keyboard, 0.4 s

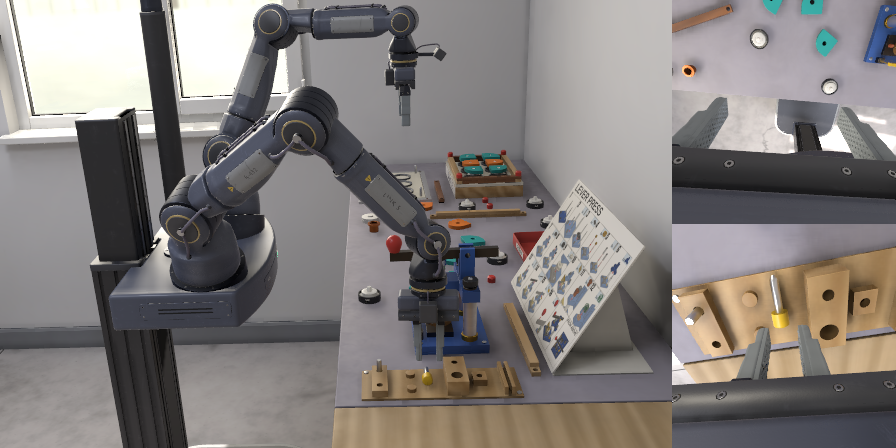R 141 703 1192, -1 99 -12, 99 -1 -13, 27. L 149 361 1736, 0 100 0, -4 0 -100, 110. Base. Camera 772, -2 34 94, 100 5 0

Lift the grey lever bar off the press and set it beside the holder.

R> d10 r42 w33 i1 e16 l1 z5
